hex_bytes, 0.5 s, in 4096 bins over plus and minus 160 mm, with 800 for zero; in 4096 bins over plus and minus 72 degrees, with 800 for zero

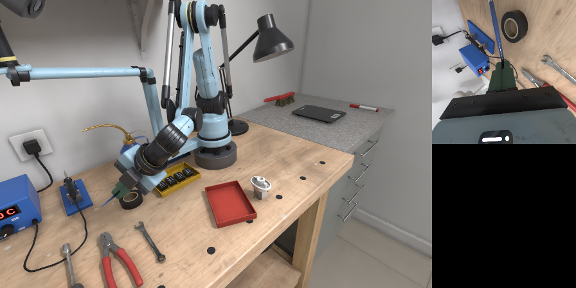R -253 325 409, -72 68 15, 63 73 -26, 4. Camera 416, -3 46 89, 100 7 0

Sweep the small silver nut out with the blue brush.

9A347286CA4383DB8EFEA
